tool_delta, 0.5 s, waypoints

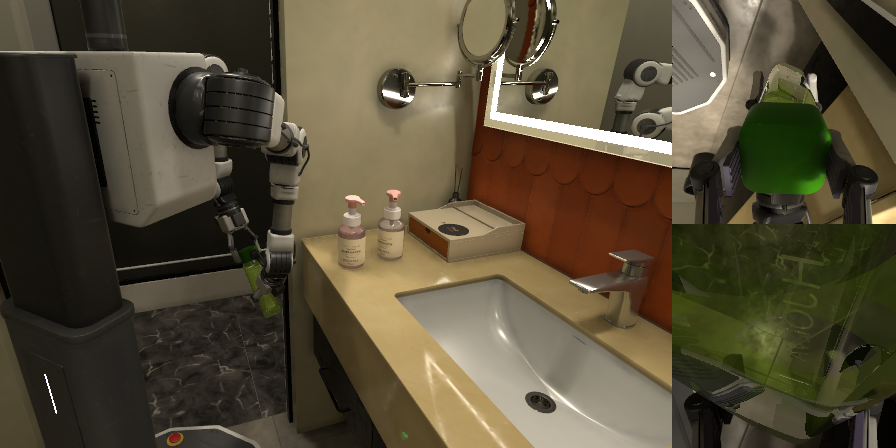R -215 690 1135, -30 81 50, 72 -16 68, 62. L -262 553 1153, 36 92 -18, 72 -15 68, 58. Camera 1327, 0 37 93, 100 -1 0

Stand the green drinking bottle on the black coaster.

R500500500500500500490 L499500508500500497491
